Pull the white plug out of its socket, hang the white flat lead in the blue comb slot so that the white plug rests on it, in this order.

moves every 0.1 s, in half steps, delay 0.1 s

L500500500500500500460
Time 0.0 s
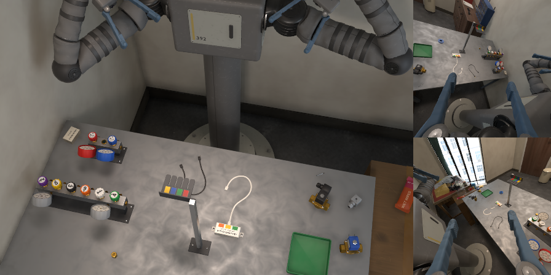C557 R443773524564551443432503427124e374808522 L551773516434558453427463558124e638797511

L497500494500500500460
L493500484501500499460
L487502466502500496500
L479506446503498494460
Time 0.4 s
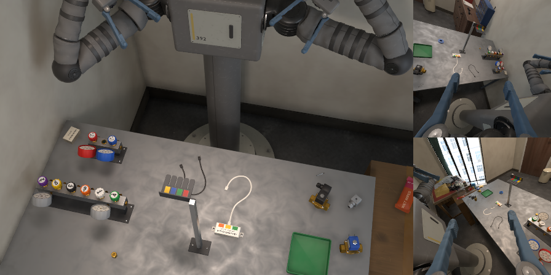C557 R443773524564551443432503427124e374808522 L551773514434559453427464558098e638797511

L468512423502498493460
L459520404503498492460e493496490
L453532396502498490460e485498476
L450544393503498489460e477502464
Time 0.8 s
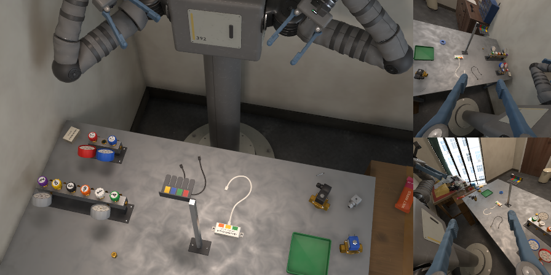C557 R443773524564552443432503427124e374808522 L545776499438564455424466556060e639796512

L452556397502496490482e474512461
L453566401502496490500
L456578410502498490500
L457586417502498490500
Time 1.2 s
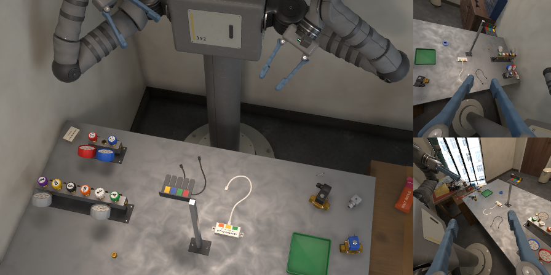C557 R443773524564552443432503427124e374808522 L536786481443569456421470554033e634798505

L459594425502498490500
L462600431503496492500
L462604434503496492500
L463606435502498493500
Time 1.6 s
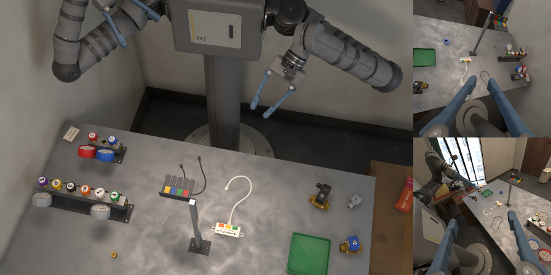C557 R443773524564552443432503427124e374808522 L529801469447573457419474553028e630804500

L463606435500498492500
L463604435500498492500
L463604435502498490500
L463606435503498492500
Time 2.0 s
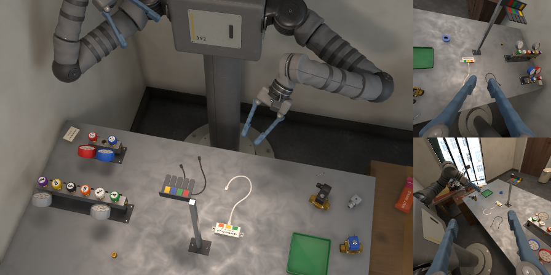C557 R443773524564552443432503427124e374808522 L522823455453577458417478552028e625813497

L465606437504496490500
L465606437504496490500
L466606435507494487500e444546470
L469608438513494485500
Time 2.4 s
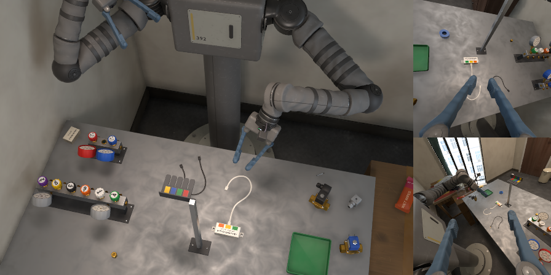C557 R443773524564552443432503427124e374808522 L515842444458582460415481550028e617821492

L470610440517490481500
L475610441523488478500
L477608444527486477500e419494450
L482602449530486474500e416482447
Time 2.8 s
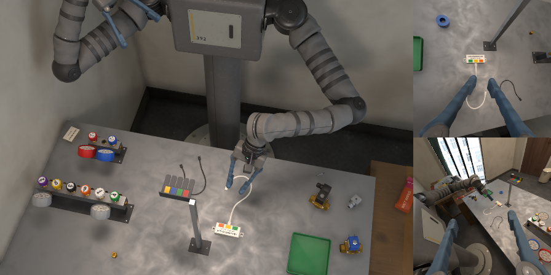C557 R443773524564552443432503427124e374808522 L510863433471590469411486543028e605827486

L484592454530484474500e415470448
L488580462529484475500e413474455
L492566469525486479500
L495554474522488482500
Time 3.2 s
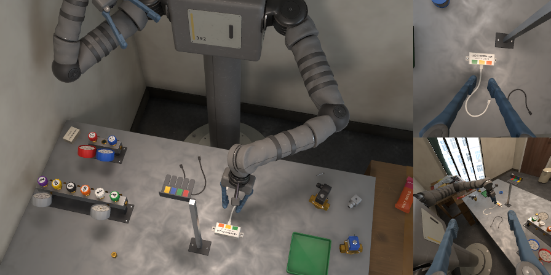C557 R443773524564552443432503427124e374808522 L507880425488598486405493532028e589823476

L495542480517492486500
L498532486514492489500
L499522490512494492500
L499516493507496493500
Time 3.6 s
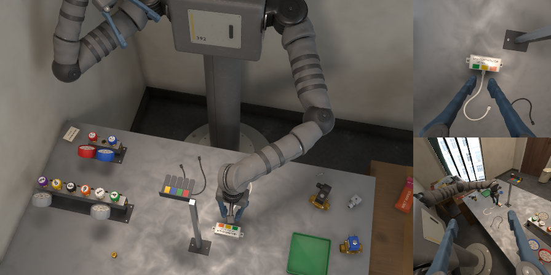C557 R443773524564552443432503427124e374808522 L507887421497600496404498527028e577821473

L499510496504498496500
L499506499
L500504497
hold
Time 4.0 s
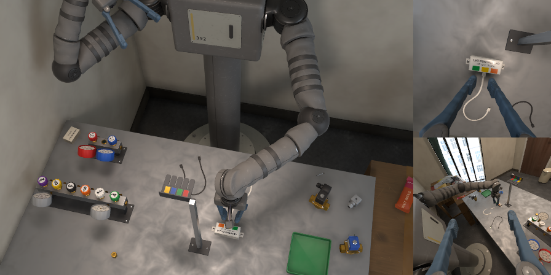C557 R443773524564552443432503427124e374808522 L506889420500600500403500525028e573821472

L500502500
hold
hold
hold
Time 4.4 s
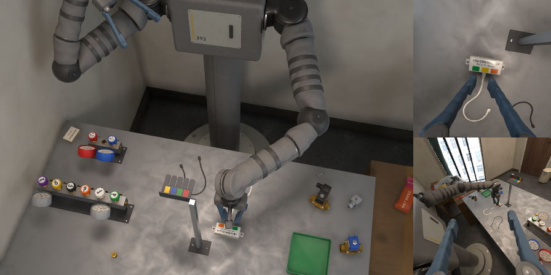C557 R443773524564551443432503427124e374808522 L506889420500600500403500525028e572821472

L499508499
L497518500501498499500
L496530498
L496536498500498500500
L496532498
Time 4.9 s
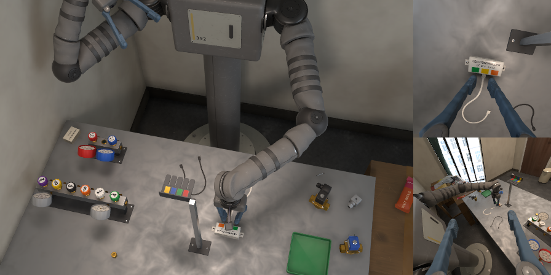C557 R443773524564552443432503427124e374808522 L506892420500600500403500524028e571822472

L497524500
L500514500
L500508500
hold
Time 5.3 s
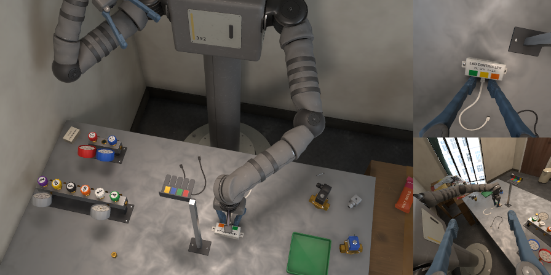C557 R443773524564551443432503427124e374808522 L506897420500600500403500524028e570825473

hold
L500500500500500500472
hold
hold
hold
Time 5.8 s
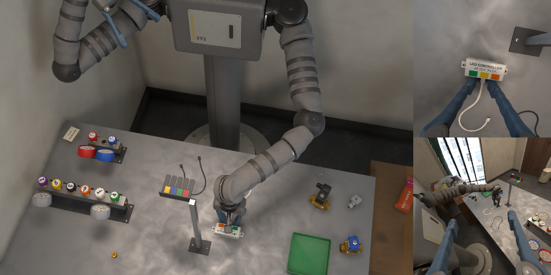C557 R443773524564551443432503427124e374808522 L506897420500600500403500523028e570825473

hold
hold
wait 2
L501500504
L503500509
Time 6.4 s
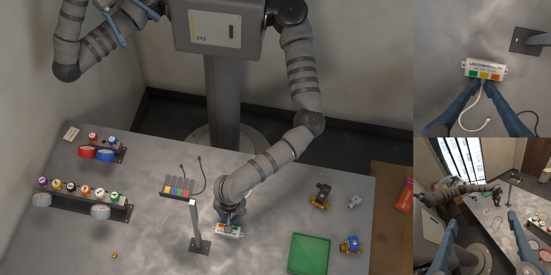C557 R443773524564551443432503427124e374808522 L506897420500600500403500523008e570825473

L504498516
L505498523
L505494526e523492501
L505492523e521488499
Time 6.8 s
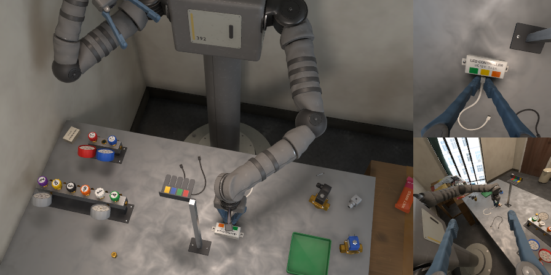C557 R443773524564551443432503427124e374808522 L506897422500600500403500523008e572826473

L504494516e516488499
hold
hold
hold
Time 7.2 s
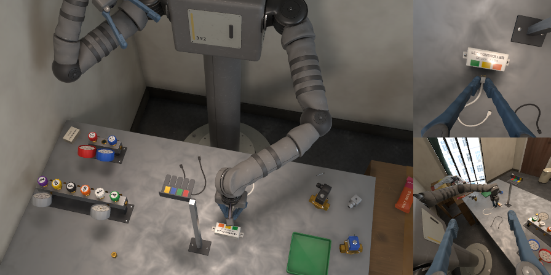C557 R443773524564551443432503427124e374808522 L507896425500600500403500524008e575824473

L501494504499502501500
L501486507497504506500
L504470516494510511500
L504454524491516517500
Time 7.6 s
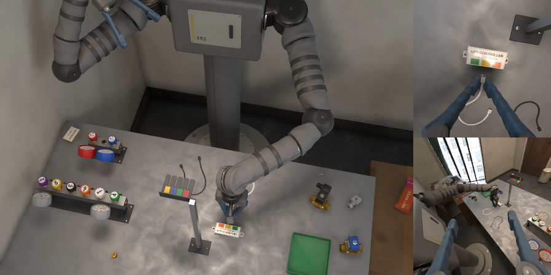C557 R443773524564551443432503427124e374808522 L507895426498600499403498525008e577824473

L503436533487522521500
L502424534485526525500
L502416531485528528500
L499412528484528529500
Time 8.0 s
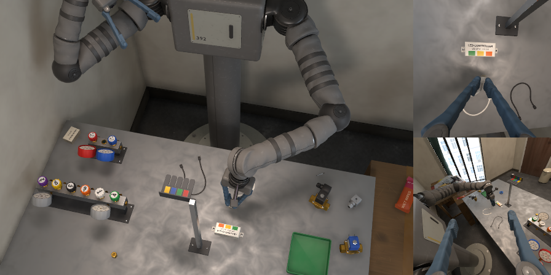C557 R443773524564551443432503427124e374808522 L508883432484598491409489539008e590822477

L497408523484528529500
L492406518484528529500
L490404510482530531500
L489404505482530531500
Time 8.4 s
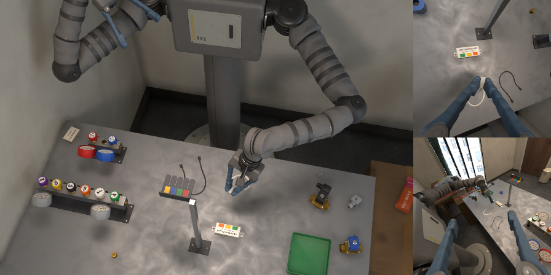C557 R443773524564551443432503427124e374808522 L507866436464592485420478556008e603820482

L487402501482530531500
L486402500482530531500
L486400497482530531500
L486400497482528531500
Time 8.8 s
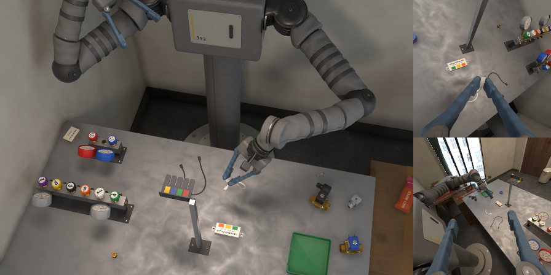C557 R443773524564551443432503427124e374808522 L505848436445582484438472573008e610818486

L483402497482528531500
L480404497482528531500
L477410497482530531500e493510498
L473414495482530531500
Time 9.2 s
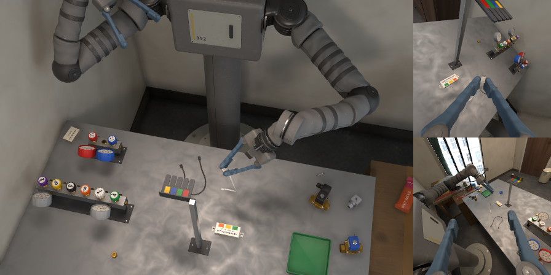C557 R443773524564551443432503427124e374808522 L502832436430570486455471584008e613817487

L466424493482530531500
L459430492481528529500
L454438492481528529500
L448446489482528531500
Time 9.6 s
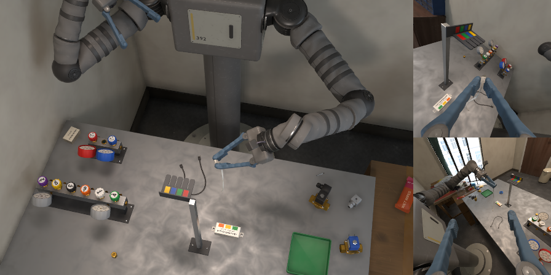C557 R443773524564552443432503427124e374808522 L495816434415552495480476595008e609819485

L441454487482528531500
L435460487482528531500
L432470487482526528500
L434478486484524526500
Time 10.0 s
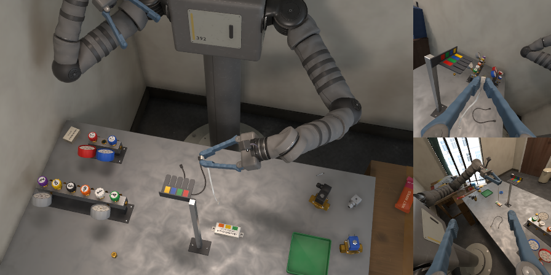C557 R443773524564552443432503427124e374808522 L484807432407535507501485599008e599823481

L438484487485522525500
L442490489487520521500
L452496490490516515500
L461498491493512513500
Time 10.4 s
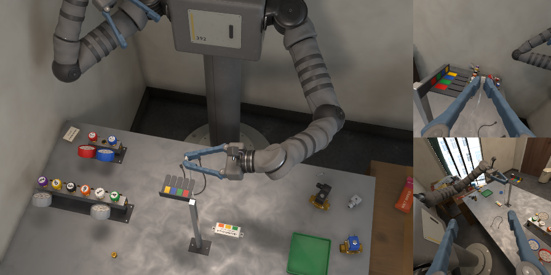C557 R443773524564552443432503427124e374808522 L473805430404523518517495598008e586826476

L472500494494508508500
L480500497496504507500
L487500498
hold
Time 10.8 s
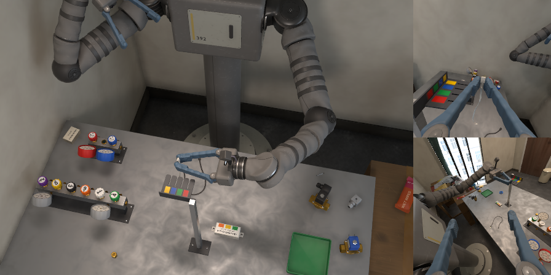C557 R443773524564552443432503427124e374808522 L468805429404518522522500597008e579826475

hold
L500500500500502500500
hold
hold
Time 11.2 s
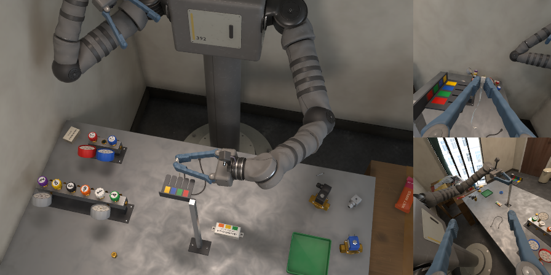C557 R443773524564551443432503427124e374808522 L467805429404517522523500597008e578826474

hold
hold
hold
hold
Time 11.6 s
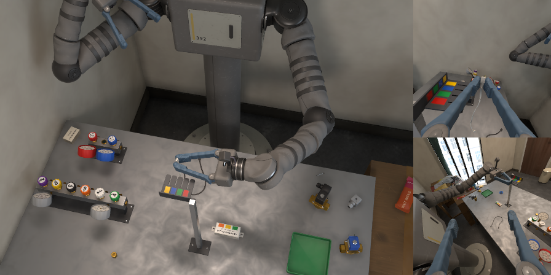C557 R443773524564551443432503427124e374808522 L467805429404518523523500597008e578826474

hold
hold
hold
hold
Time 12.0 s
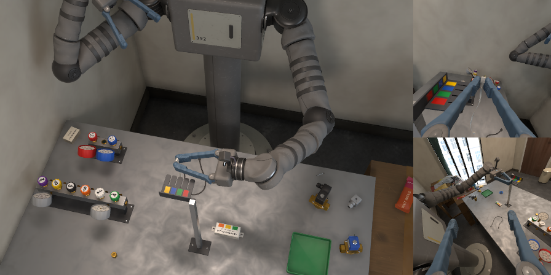C557 R443773524564551443432503427124e374808522 L467805429404518523523500597008e578826474

hold
hold
hold
hold
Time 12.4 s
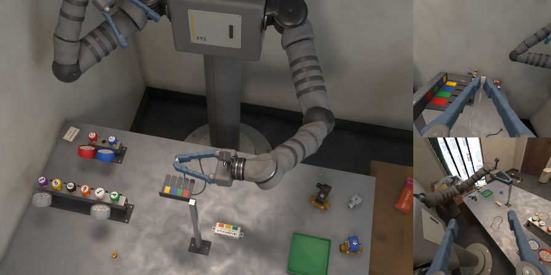C557 R443773524564551443432503427124e374808522 L467805429404518523523500597008e578826474

hold
hold
hold
hold
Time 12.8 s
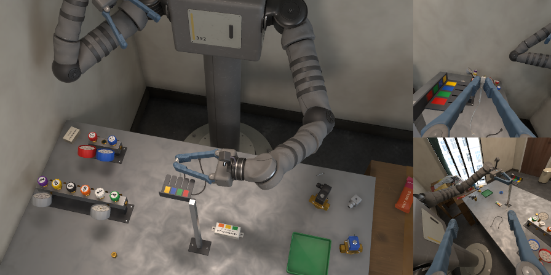C557 R443773524564551443432503427124e374808522 L467805429404518523523500597008e578826474

hold
hold
L499502490
L498506483
